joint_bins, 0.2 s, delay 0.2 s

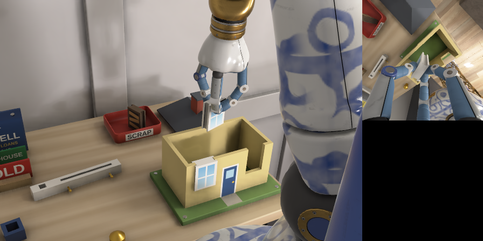R joints -27 15 -53 121 18 48 133, 420 -126 184, 8 0 -100, -98 -17 -8, 10, tips 0 -21 147, 7 7 143, -4 7 144. Torso joints 528. Camera -135 331 597, 70 -47 -53, -55 -84 2

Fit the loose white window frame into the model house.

130 118 118 140 120 120 139 0 128 128 128 128 128 128 130 129 128 128
